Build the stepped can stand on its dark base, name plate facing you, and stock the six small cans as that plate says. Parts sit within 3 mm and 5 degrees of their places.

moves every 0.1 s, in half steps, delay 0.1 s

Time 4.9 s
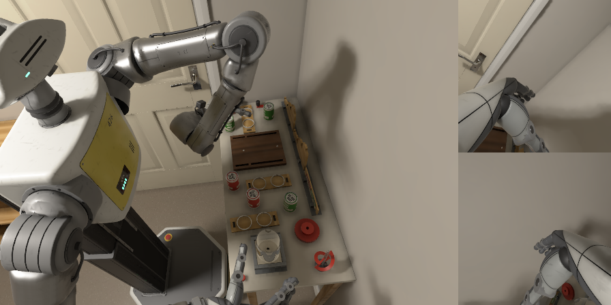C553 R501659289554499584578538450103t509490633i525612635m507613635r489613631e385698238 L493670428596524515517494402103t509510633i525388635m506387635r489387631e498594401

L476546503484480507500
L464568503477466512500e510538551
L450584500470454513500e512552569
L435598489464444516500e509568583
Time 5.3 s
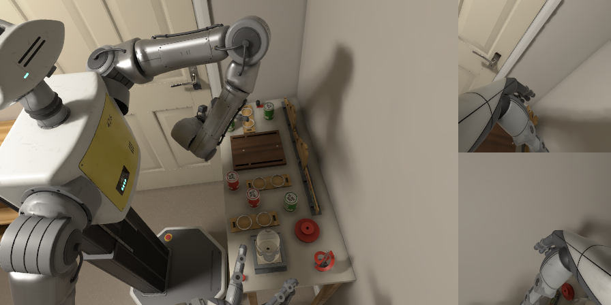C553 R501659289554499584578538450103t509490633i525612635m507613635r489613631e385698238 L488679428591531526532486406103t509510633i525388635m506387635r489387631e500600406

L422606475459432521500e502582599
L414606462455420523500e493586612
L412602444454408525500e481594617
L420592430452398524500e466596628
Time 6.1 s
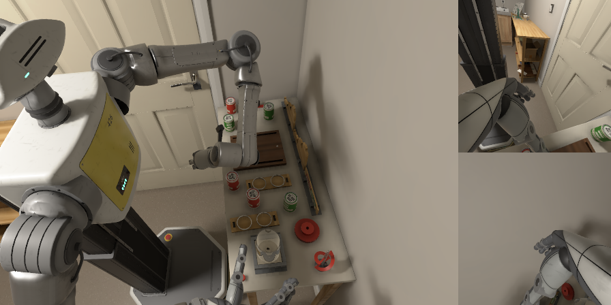C553 R501659289554499584578538450103t509490633i525612635m507613635r489613631e385698238 L457719407506578562596478518103t509510633i525388635m506387635r489387631e491637451

L561528465473382515500e403562613
L583522495478386511500e399546604
L596518525484394507500e400536591
L600516551490404506500e406526576
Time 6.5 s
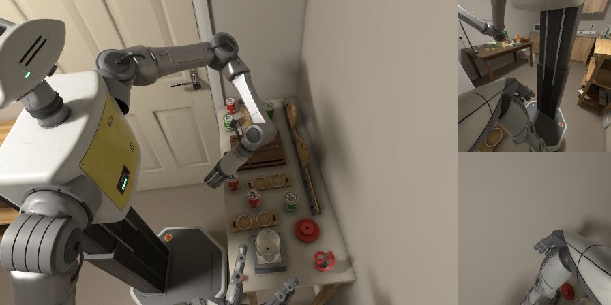C553 R501659290554499584578538450103t509490633i525612635m507613635r489613631e385698237 L466725397455585528548497587103t509510633i525388635m506387635r489387631e472650474

L593514567494416503500e415516563
L578512573497430501500e429508550
L561508568500446500500e446502536
L543504554500462500500
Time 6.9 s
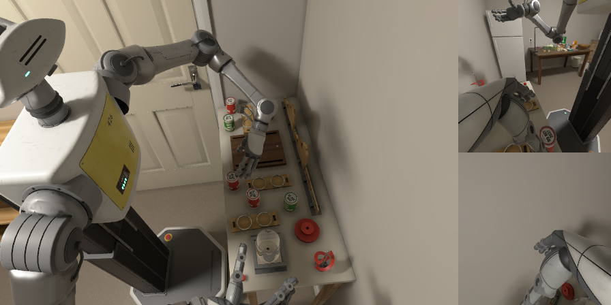C553 R501659290554499584578538450103t509490633i525612635m507613635r489613631e385698237 L487728410445583489484503599103t509510633i525388635m506387635r489387631e452654489

L523502533500478500500
L507500513
L501498503501498498500
hold
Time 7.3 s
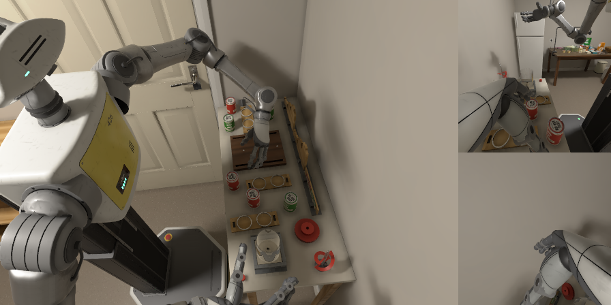C553 R501659290554499584578538450103t509490633i525612635m507613635r489613631e385698238 L491729415447583481470503595103t509510633i525388635m506387635r489387631e449654491

hold
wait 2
L496498498
L495496497
hold
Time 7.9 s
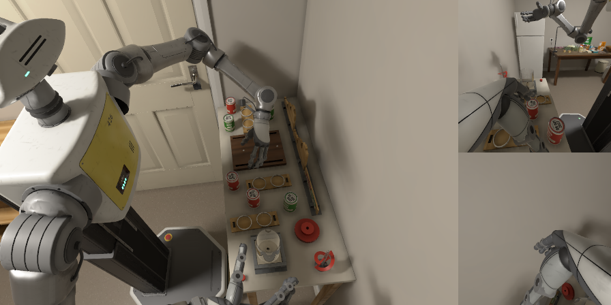C553 R501659290554499584578538450103t509490633i525612635m507613635r489613631e385698238 L491729415448583481470503595103t509510633i525388635m506387635r489387631e449654491

L497498501
hold
hold
L500498496498500499500
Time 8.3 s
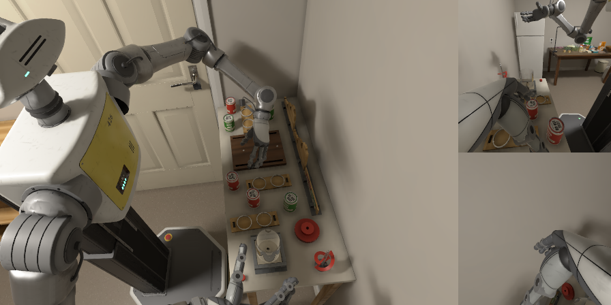C553 R501659290554499584578538450103t509490633i525612635m507613635r489613631e385698238 L491728415448583481470503595103t509510633i525388635m506387635r489387631e448653492

L509492484490496492500
L525480463478490481500
L547462444466482467500
L570444436456472455500e464542499
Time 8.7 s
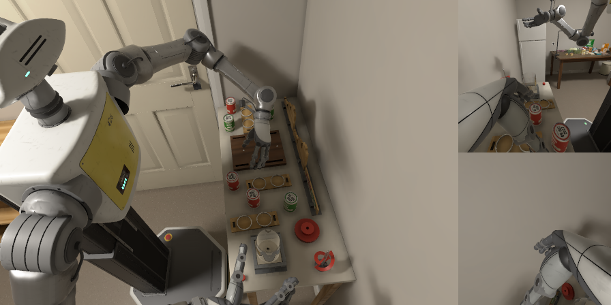C553 R501659290554499584578538450103t509490633i525612635m507613635r489613631e385698238 L494727411454584473468512594103t509510633i525388635m506387635r489387631e447655492

L592426446452458446500e453550499
L609414476457444442500e438556500
L617412524465428444500e423562499
L613422576475418450500e411564496
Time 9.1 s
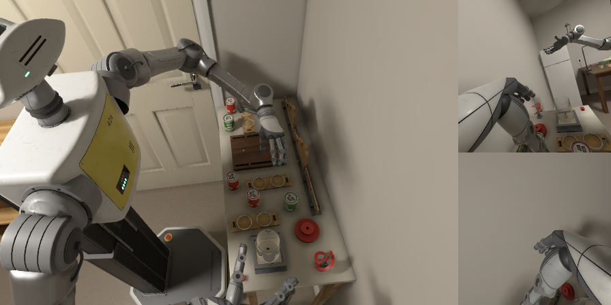C553 R501659290554499584578538450103t509490633i525612635m507613635r489613631e385698237 L515712400497580440456552573103t509510633i525388635m506387635r489387631e438665492

L595446626491412463500e398562494
L564476661504412480500e396556490
L525504678514420496500e392548488
L486530675519432511500e396540486
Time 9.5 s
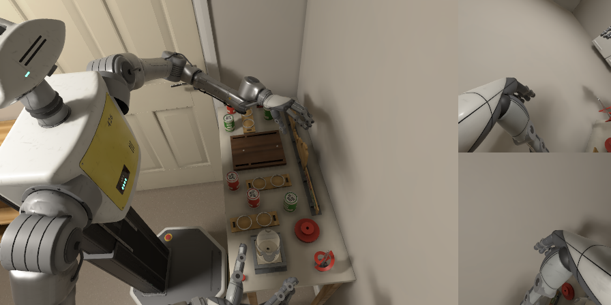C553 R501659290554499584578538450103t509490633i525612635m507613635r489613631e385698237 L538700423552569449440571536103t509510633i525388635m506387635r489387631e418675492

L457542657523446520500e401532484
L442544626521460523500e416524483
L439538594519474524500e433518486
L449530563514484519500e451512489
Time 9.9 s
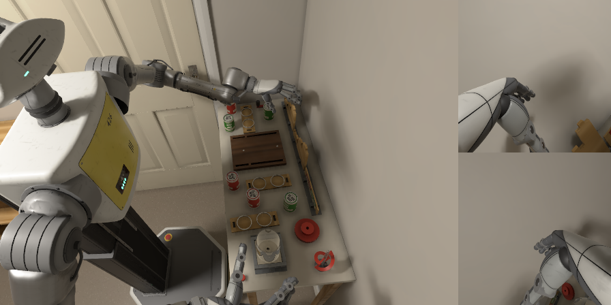C553 R501659290554499584578538450103t509490633i525612635m507613635r489613631e385698238 L531708457556581481421559518103t509510633i525388635m506387635r489387631e398680490

L467516534509492512500e473508492
L486506513e489504496
L495500502
hold
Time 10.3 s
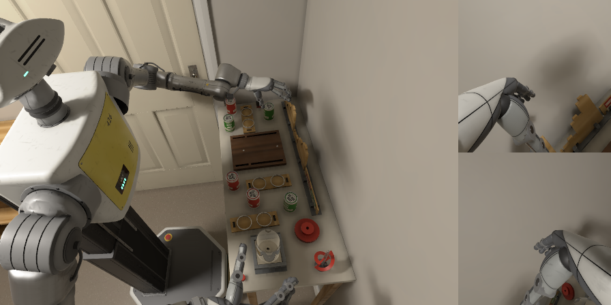C553 R501659290554499584578538450103t509490633i525612635m507613635r489613631e385698238 L524712467549586491415550516103t509510633i525388635m506387635r489387631e391682489

hold
L509506489497498505500t500498500i500502500m500502500r500502500
L521514479495496513500t501495501i500505501m500505500r500505500
L528520474493496517500t501492500i500508500m500508500r500508500
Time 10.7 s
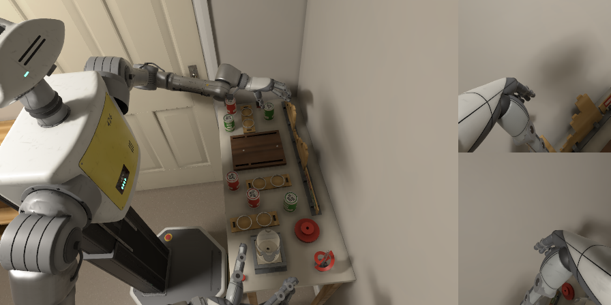C553 R501659290554499584578538450103t509490633i525612635m507613635r489613631e385698238 L525714465547588490413548514103t509509633i525389635m506388635r489388631e395683488

L530520471493496517500t501491500i500509500m500510500r500510500
L533522470492496518500t502490500i500510500m500511500r500511500
L535526467489496519500t502490500i500510500m500511500r500511500
L535526465489494519500t502489500i500510500m500511500r500511500
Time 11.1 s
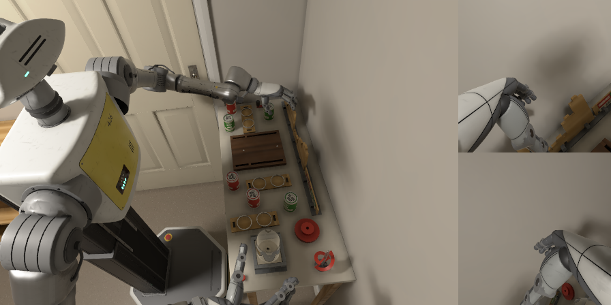C553 R501659290554499584578538450103t509490633i525612635m507613635r489613631e385698238 L531719460537592487408538510083t511499634i525400635m506399635r489399631e403684487

L535528465489494519500t502489500i500510500m500511500r500510500
L535528465488494521500t502489500i500511500m500511500r500510500
L536528463488496521500t502489500i500511500m500511500r500511500
L537528466489496519500t502490500i500511500m500511500r500511500
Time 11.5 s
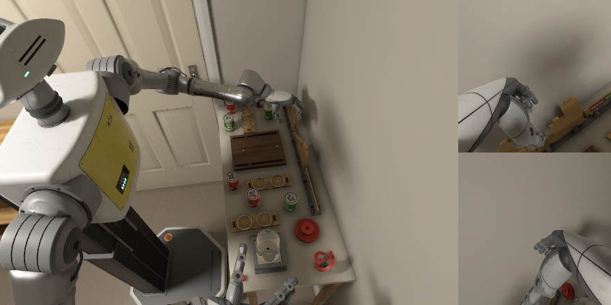C553 R501659290554499584578538450103t509490633i525612635m507613635r489613631e385698238 L538725452523595480403524503055t513485634i525413636m506413635r489412631e416687483

L536530467489494519500t501491501i500511500m500511500r500511500
L535532467489494519500t501492501i500505500m500505500r500505500
L534534468489494517500t500498500i500505500m500505500r500505500
L530538471490496515500t501497500
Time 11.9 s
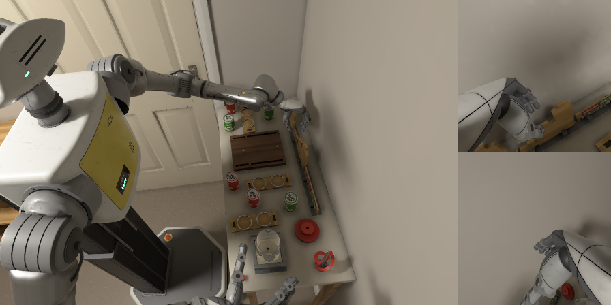C553 R501659290554499584578538450103t509490633i525612635m507613635r489613631e385698238 L546732445510596473400510498031t515473635i525426636m506426635r489425631e429688478

L525538475491496513500t500496499m500501500
L516536484494498511500t501489498i500506499m500502499
L507530492t500499500i500501500m500501500
L501526498i500499500
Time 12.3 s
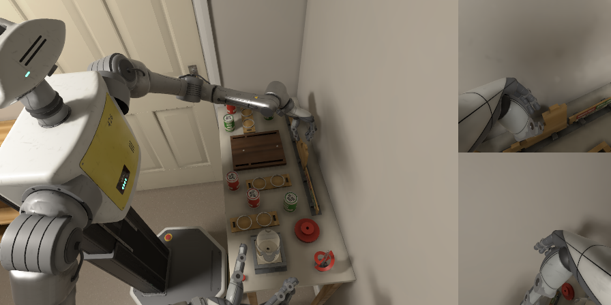C553 R501659290554499584578538450103t509490633i525612635m507613635r489613631e385698238 L551741439501594466400499496022t516468634i525430635m506428635r489428631e438689472

L497526501m500499500
L497524501
L497520501500498500500
L498514499
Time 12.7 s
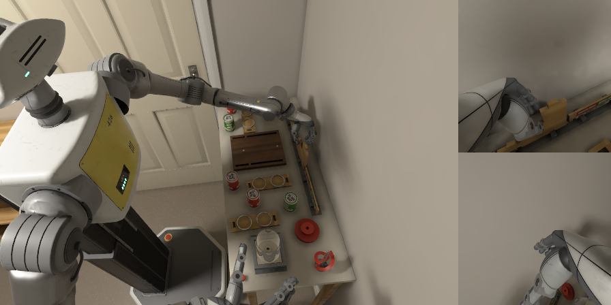C553 R501659290554499584578538450103t509490633i525612635m507613635r489613631e385698238 L551747439500594466400499496024t515470634i525429635m506429635r489428631e439690470

L498510499
L497506501
L497502501
hold
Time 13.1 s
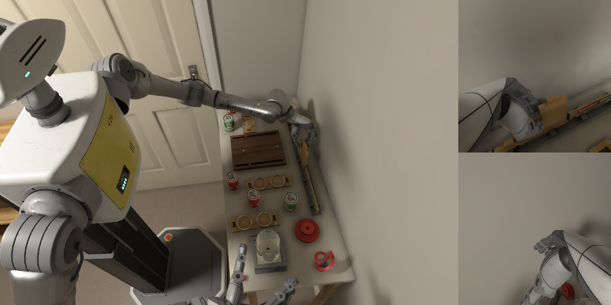C553 R501659290554499584578538450103t509490633i525612635m507613635r489613631e385698238 L552749439500594466400499495025t515470634i525429635m506428635r489428631e439691468

hold
hold
L498512499
L499526497498502499500
L499534497
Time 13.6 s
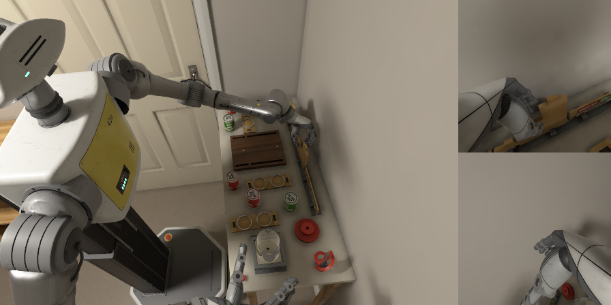C553 R501659290554499584578538450103t509490633i525612635m507613635r489613631e385698238 L551751439501594466400499495025t515470634i525429635m506428635r489428631e439692468

L500532500
L497526501
L497514501
L498506499
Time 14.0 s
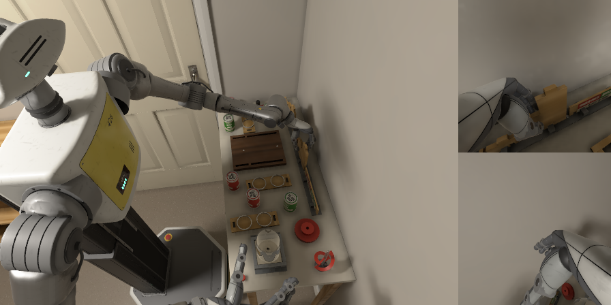C553 R501659290554499584578538450103t509490633i525612635m507613635r489613631e385698238 L552757439500594465400499496025t515470634i525429635m506428635r489428631e440693466

L498500499
hold
hold
Lt501492500i500505500m500506501
Lt502488500i501505500m500507500
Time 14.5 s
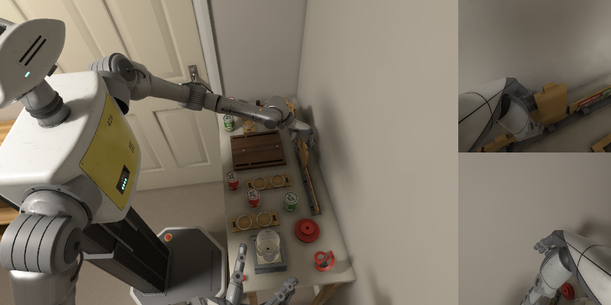C553 R501659290554499584578538450103t509490633i525612635m507613635r489613631e385698238 L552758438501594465400499496025t515470634i525429635m506428635r489428631e440693465

Lt502487499i501506500m500507499
Lt502490498i500507499m500509497
Lt501494499i499507499m500508498
Lt502491498i499508498m500508497
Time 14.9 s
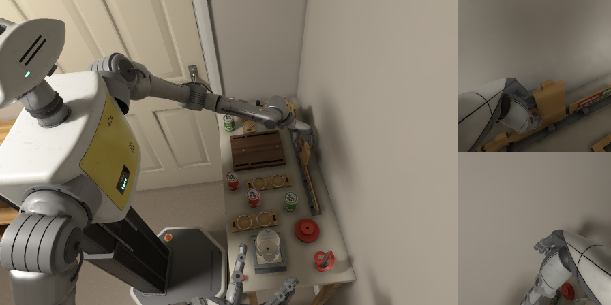C553 R501659290554499584578538450103t509490633i525612635m507613635r489613631e385698238 L552758438501594465400499496006t517458634i526435636m506436635r489428631e440693465

Lt503486496i499509497m500509496
Lt504481494i499509497m500510495
Lt504480493
Lt504479492m499510494
Lt504479492
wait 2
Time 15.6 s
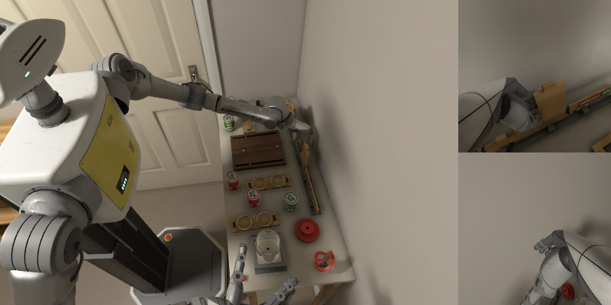C553 R501659290554499584578538450103t509490633i525612635m507613635r489613631e385698238 L552758438500594465400499496003t517458635i526438635m507438634r489428631e440693465

L497490501
L497480501
L498468499
L498456499
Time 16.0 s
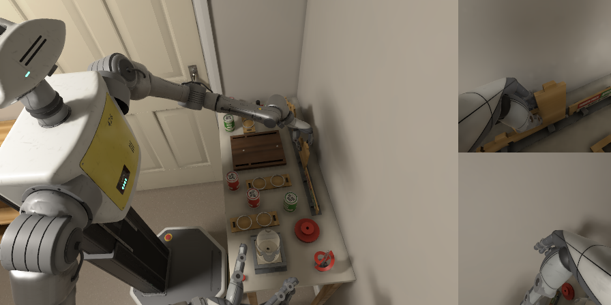C553 R501659290554499584578538450103t509490633i525612635m507613635r489613631e385698238 L552756438501594465400499496003t517458635i526438636m507438634r489428631e440693466

L497444501
L499436502
L499432502
L498428499
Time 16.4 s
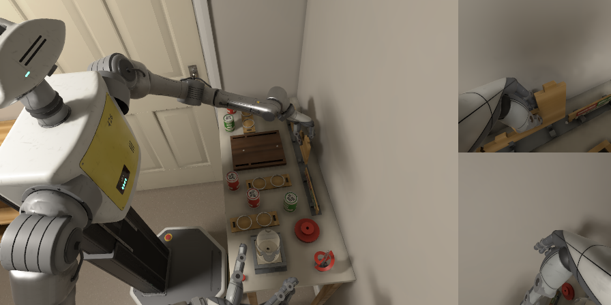C553 R501659290554499584578538450103t509490633i525612635m507613635r489613631e385698238 L552745439501594466400499496003t517458635i526438636m507438634r489428631e439691469

L498424499
L496424500500498500500
L483448498500486500500
L471476495500472500500
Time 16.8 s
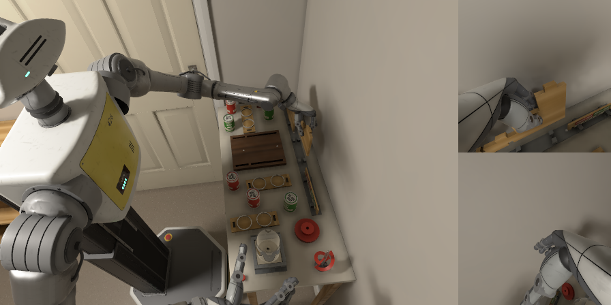C553 R501659290554499584578538450103t509490633i525612635m507613635r489613631e385698238 L551729439502594466400499494003t517458635i526438636m507438634r489428631e439686474

L464494494500464500500
L463502493501462498500
L463508493501460498500
L461512492502460501500
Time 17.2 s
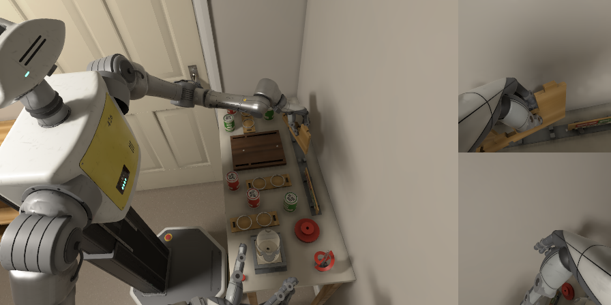C553 R501659290554499584578538450103t509490633i525612635m507613635r489613631e385698238 L545728438511594468405500468003t517458635i526438636m507438634r489428631e431694470

L461514492502460501500
L463514493502460501500
L463514493502460501500e474534451
L463514493502460501500e479532452
